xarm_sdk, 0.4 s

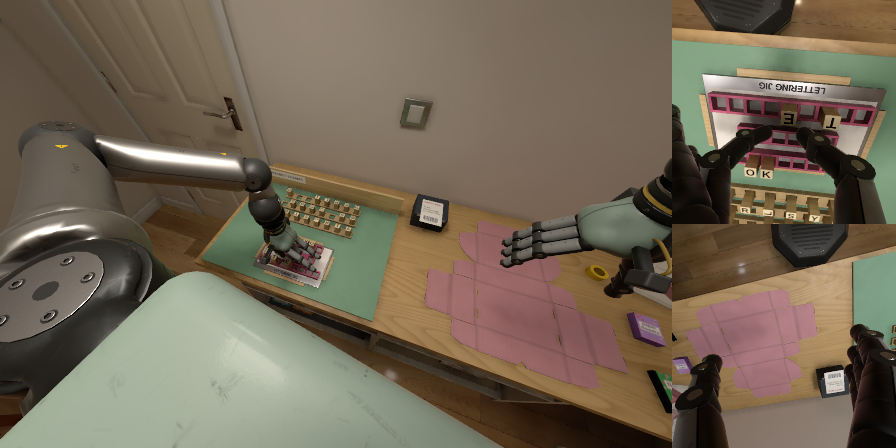R 435 -211 376, 0 0 -100, 0 100 0, 126, tips 0 -75 145, 23 74 147, 0 74 147, -23 74 147. L 359 337 82, 1 -7 -100, -14 99 -7, 24, tips 0 22 145, 23 -99 132, 0 -20 147, -23 -96 135. Base. Head 28 53. Camera 119 36 712, 53 28 -80, 47 -88 0
right.set_servo_cartesian([435.3, -211.5, 375.9, -180.0, -0.1, 180.0])
right.set_gripper_position(850)
right.move_thumb(0.0, -75.3, 145.1)
right.move_index(23.0, 73.6, 146.7)
right.move_middle(0.0, 73.6, 146.7)
right.move_ring(-23.0, 73.6, 146.7)
left.set_servo_cartesian([358.7, 336.5, 82.1, -176.2, 0.2, -172.0])
left.set_gripper_position(161)
left.move_thumb(0.0, 21.8, 145.3)
left.move_index(23.0, -99.4, 132.0)
left.move_middle(0.0, -19.8, 146.5)
left.move_ring(-23.0, -95.5, 135.2)
base.move(0.0, 0.0, 0.0)
head.move(27.9, 52.6)

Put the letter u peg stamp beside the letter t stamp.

right.set_servo_cartesian([436.5, -211.7, 375.4, -180.0, -0.2, 180.0])
left.set_servo_cartesian([446.8, 320.0, 93.9, -175.9, 0.1, -172.0])
left.set_gripper_position(162)
left.move_thumb(0.0, 21.3, 145.3)
left.move_index(23.0, -101.8, 129.3)
left.move_middle(0.0, -19.8, 146.4)
left.move_ring(-23.0, -102.9, 129.2)
base.move(-0.1, 0.1, 0.0)
